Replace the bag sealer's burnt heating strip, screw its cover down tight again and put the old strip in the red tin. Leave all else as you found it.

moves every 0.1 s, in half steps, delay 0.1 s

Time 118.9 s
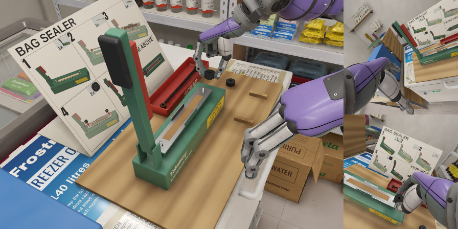C541 R518603405488597479413500549020t515529624i524564626m506563625r490542556e608577439 L536570309500600500599500487096t515512623i521394624m504394625r487393622e562563243

R442500410
R443498412
R443502412t501512497i499493498m500495498
R442500410t501511497i499494498m500496498e434490427
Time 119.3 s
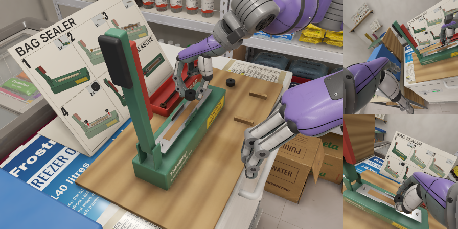C541 R505603385489597479413500549020t515529625i524564626m506563625r489544555e592575427 L536570309500600500599500487096t515512623i521394624m504394625r487393622e562563243

R443500412t502512497i499493498m500495498e442490425
R449502420t502513496e450494427
R462512438t502514496i499492498m499494498e464502442
R475520461e482506467
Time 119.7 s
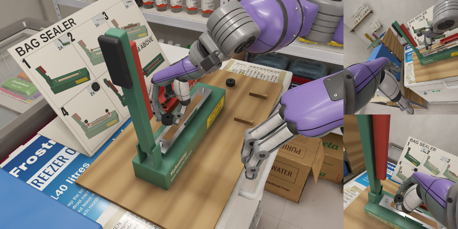C541 R492603366489597479413500549019t515529625i524564625m507562625r489544555e578573410 L536570309500600500599500487096t515512623i521394624m504394625r487393622e562564243

R487524482t501511497i499493498m499495498
R496518495498500501500t501509498i499494499m500496499
R500510500m500497499
R501504502i498494498
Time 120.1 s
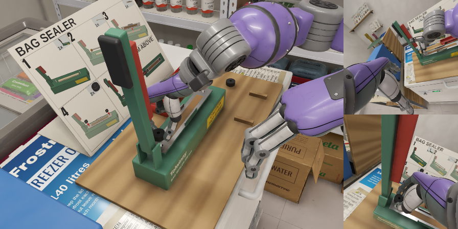C541 R489607360488597479413500549019t515529624i524564626m506562625r489544555e575575405 L536570309500600500599500487096t515512623i521394624m504394625r487393622e562563243

hold
hold
hold
hold
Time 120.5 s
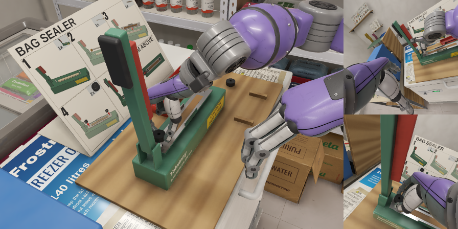C541 R489608361488597479413500549020t515529625i523564625m506562625r489544555e575575406 L536570309500600500599500487096t515512623i521394624m504394625r487393622e562564243

R502502499
R503502501
R503504501
R501506502
R500506500
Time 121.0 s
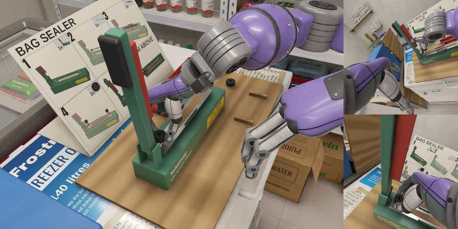C541 R489608361488597479413500549020t515529625i523564625m506562625r489544555e575576406 L536570309500600500599500487096t515512623i521394624m504394625r487393622e562564243

R500506500
R500508500
R500510500
R500510500
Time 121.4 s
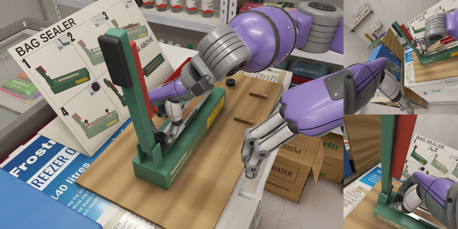C541 R489610361488597479413500549020t515529625i523564625m506562625r489544555e575576406 L536570309500600500599500487096t515512623i521394624m504394625r487393622e562564243

R500508500
R500506500
hold
hold
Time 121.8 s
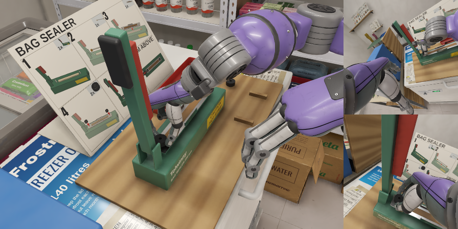C541 R489612361488597479413500549020t515529625i523564625m506562625r489544555e575577406 L536570309500600500599500487096t515512623i521394624m504394625r487393622e562564243

R498502496t500505499i500497500m500499500
R495502494t500501500i500500501m500500501
R492502488t500499500i500501500m500501500
R491502482t501499500i500502500m500502500
R500502478t502499499i500503499m500502499
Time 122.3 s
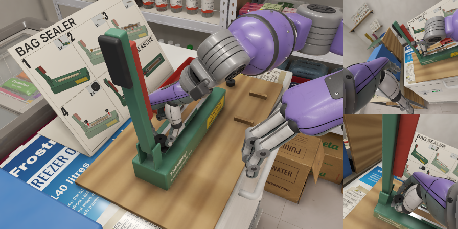C541 R489612360488597479413500549022t514527625i523565626m506563626r489544555e575577405 L537570309500600500599500487096t515512623i521394624m504394625r487393622e562564243

R514500478t502498500i500504500m500502500
R522498500t500494500i500507500m500506499r500498504
R526498523t500495500i500505500r500499505
R534500535m501499497r500499505e525494543
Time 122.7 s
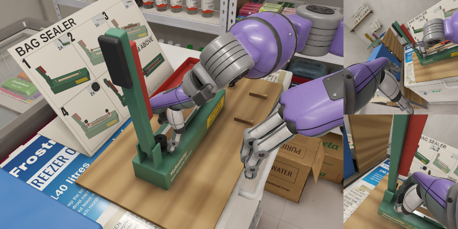C541 R490612357488597479413500549030t515525624i523568625m506573627r489544555e575577406 L536570309500600500599500487096t515512623i521394624m504394625r487393622e562564243

R533500537m501498498r501499505e528498544
R489500536i499493499m500499500r501499505e508502512
R440500528i499493499r501499504e482498471
R446502494i500499500r500499503
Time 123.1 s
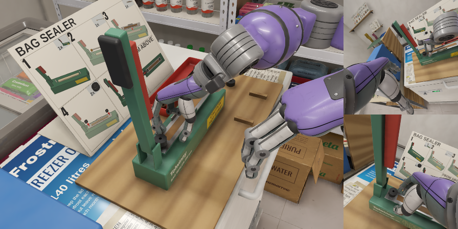C541 R495612364488597479413500549038t515521624i524575626m507573624r490541562e579577412 L536570309500600500599500487096t515512623i521394624m504394625r487393622e562564243

R472502465
R477498456t502501500
R471500458
R511502462t510509500
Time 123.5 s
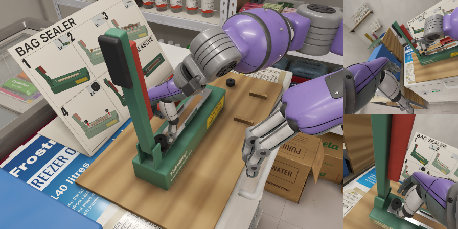C541 R486611362489597479413501549043t508514624i524572625m506573625r490540566e574577403 L537570309500600500599500487096t515512623i521394624m504394625r487393622e562563243

R557502471t507510500
R555500505t501503500
R529498533t498500500e521494539
R526502541m499491498e524496542
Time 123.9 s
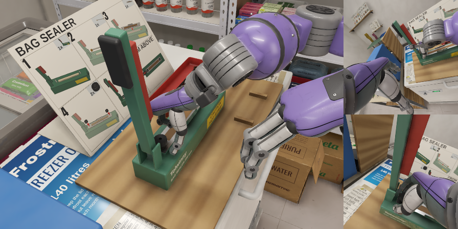C541 R492611357487597479413499549038t518523624i524573625m507580627r490540566e575578406 L536570309500600500599500487096t515512623i521394624m504394625r487393622e562563243

R530502539t499499500m500493498
R489500536i498492499m500498500
R438498527t500499500i499492499m500501500
R445502495i500498500
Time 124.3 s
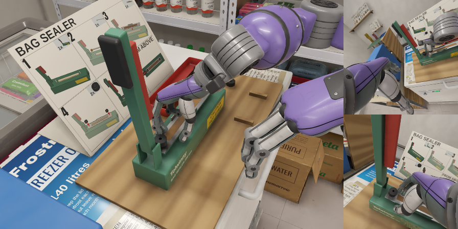C541 R494611365488597479413500549035t515522624i524573625m506571625r490540566e579577412 L537570309500600500599500487096t515512623i521394624m504394625r487393622e562563243

R474502464i500501500m500501500
R477498456
R470500456
R510502460t510507500e496494491
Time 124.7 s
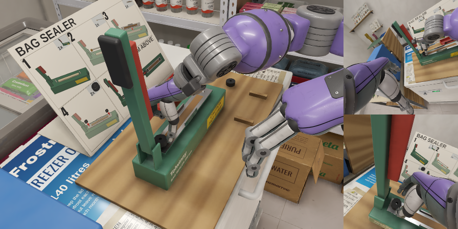C541 R486611362489597479413501549042t507515624i524572625m506572625r490540566e574577403 L537570309500600500599500487096t515512623i521394624m504394625r487393622e562563243

R557502471t508510499e515490531
R554498506t502503500e519496540
R529496533t499500500m500499500
R526500541m499491498
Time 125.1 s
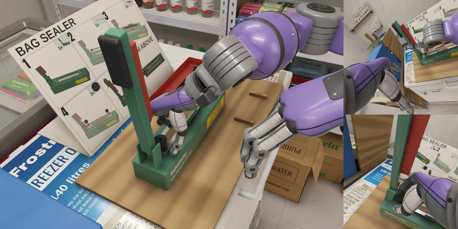C541 R491612356488597479413500549039t517522624i524573625m507579626r490540566e575576406 L536570309500600500599500487096t515512623i521394624m504394625r487393622e562563243

R530500539t498499500m500492498
R487500537i498491499m500498500
R439500529i499491499m500501500
R446502494i500498500m500502501
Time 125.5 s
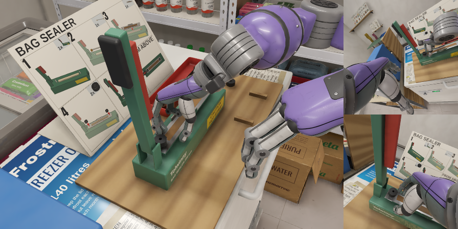C541 R494611366488597479413500549036t515521624i524573625m506571625r490540566e579578412 L537570309500600500599500487096t515512623i521394624m504394625r487393622e562563243

R474502464i500501500
R477498456
R471500458t507502501e478492453
R510502460t510508501e495492489
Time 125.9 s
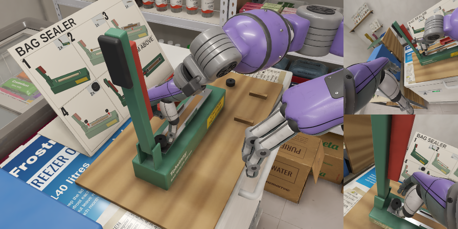C541 R486612362489597479413501549042t507515624i523572625m506573626r490540566e574578403 L537570309500600500599500487096t515512623i521394624m504394625r487393622e562563243

R557502471t508510500e515496531
R554498506t502503500
R527498534t499500499
R524500542m499491498
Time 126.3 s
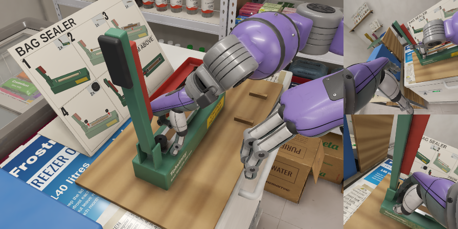C541 R491612356488597479413499549039t517522625i523573625m507579627r490540566e575577406 L536570309500600500599500487096t515512623i521394624m504394625r487393622e562564243

R530500539t498499500i499495500m499492498
R489500536i499492499m500498499
R439500529i499492499
R443502496i500499500m500502500
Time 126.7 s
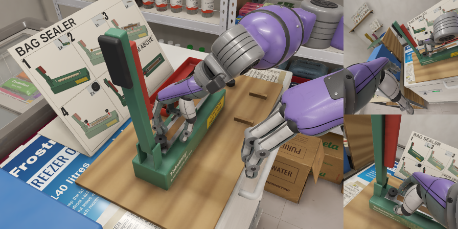C541 R494612365488597479413500549035t515521624i524573625m506571625r490540566e579578412 L537570309500600500599500487096t515512623i521394624m504394625r487393622e562564243

R472502465e479490461
R477498456
R470500461t508502500i500501500
R498502481t511508500
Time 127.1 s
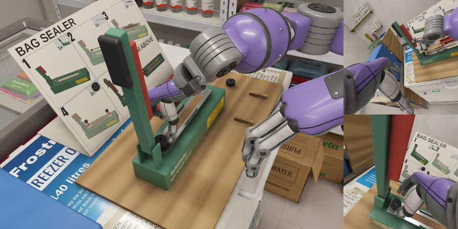C541 R486612362489597479413501549042t506515624i524572625m506573625r490540566e574576403 L537570309500600500599500487096t515512623i521394624m504394625r487393622e562564243

R534502506t509511499
R535498512t505507499
Rt500502500
Rt497499500
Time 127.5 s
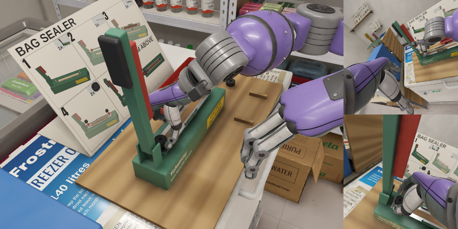C541 R489612361488597479413500549034t519523624i524572625m506573625r490540566e575577406 L536570309500600500599500487096t515512623i521394624m504394625r487393622e562564243

R499502498t496497500
hold
R500500500t499499500
R497500493
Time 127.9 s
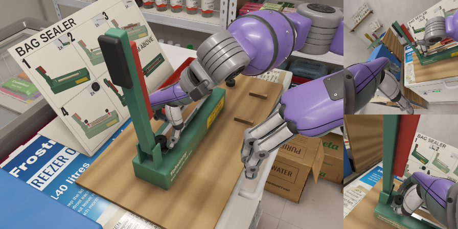C541 R489612360488597479413500549035t516522624i524572625m506573625r490540566e575577406 L536570309500600500599500487096t515512623i521394624m504394625r487393622e562564243

R496500486
R504500480
R514500482
R520500504
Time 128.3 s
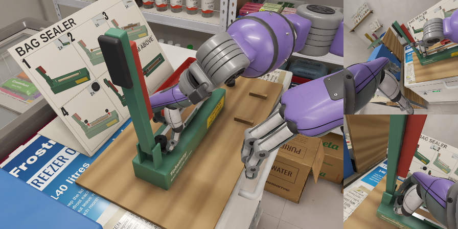C541 R489612358488597479413500549036t515522624i524572625m506573625r490540566e574577404 L536570309500600500599500487096t515512623i521394624m504394625r487393622e562564243

R524500528
R533502537m500494499
R533502537
R489500536i498493499m500499500e507494510
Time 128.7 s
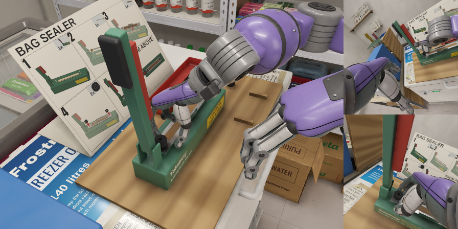C541 R494612361488597479413500549039t515522624i525578626m506573625r490540566e577578410 L536570309500600500599500487096t515512623i521394624m504394625r487393622e562564243

R440500527i499493499
R445502495i500499500
R473504466
R478498457
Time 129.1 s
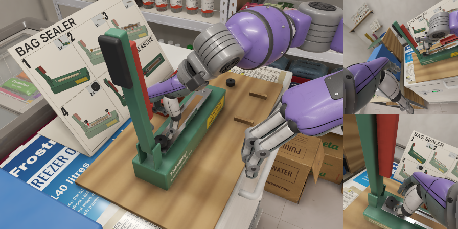C541 R488612367489597479413501549035t515522624i523571625m506572625r490540566e576577407 L536570309500600500599500487096t515512623i521394624m504394625r487393622e562563243

R473500457t507501501
R510502460t511507501
R556502469t508510500e514496529
R555500505t502504500
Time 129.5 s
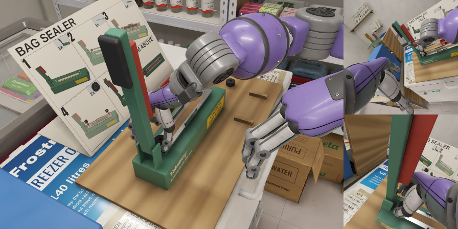C541 R486612357489597479413501549038t515519625i524572625m506572625r490540566e573577401 L536570309500600500599500487096t515512623i521394624m504394625r487393622e562563243

R527500534t499501500
R527502543t498499500m499491498
R530502539t498499500m499492499
R486500535i498491499m500498500
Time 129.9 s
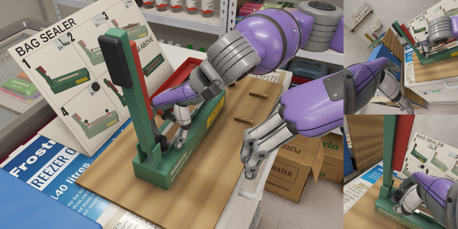C541 R494612361488597479413499549039t516522625i525579626m506573625r490540566e578577411 L536570309500600500599500487096t515512623i521394624m504394625r487393622e562564243

R438500527i499492499m500501500
R445502495i500499500m500502500
R475500465e480492463
R478496457e480490458
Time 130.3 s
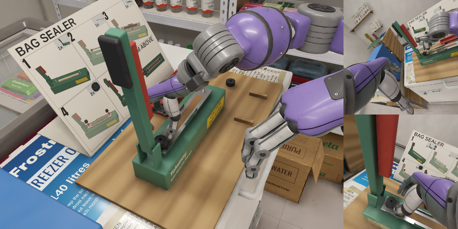C541 R487612366489597479413501549035t513521624i523570625m506572625r490540566e576578407 L536570309500600500599500487096t515512623i521394624m504394625r487393622e562564243

R471500458t508501500i500501500e478494453
R509502458t511507500
R557502471t509510499
R555498505t502504500
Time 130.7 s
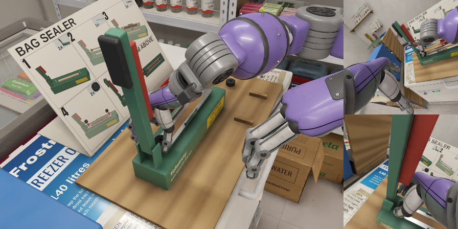C541 R485612357489597479413501548038t515519624i524572625m506572625r490540566e573577401 L536570309500600500599500487096t515512623i521394624m504394625r487393622e562563243

R527498534t498500500
R526502541m499491498
R530502539m500492498
R487500537i498491499m500498500e507498510
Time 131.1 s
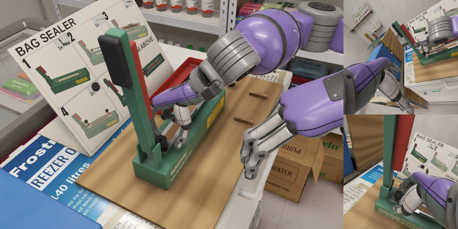C541 R494612361488597479413499549040t516522624i526580626m506573625r490540566e578578410 L536570309500600500599500487096t515512623i521394624m504394625r487393622e562564243

R439498529i499492499e485494474
R443500496i500498500m500502501
R472500465i500501500
R478498458
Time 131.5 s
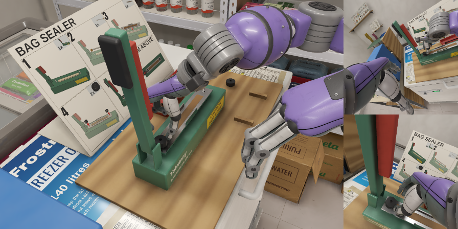C541 R487612366489597479413501549035t513521624i524570625m506571625r490540566e576577408 L536570309500600500599500487096t515512623i521394624m504394625r487393622e562564243

R473500457t508502501
R512500455t514505501
R554502461t519511501
R551502500t507506500e522496541
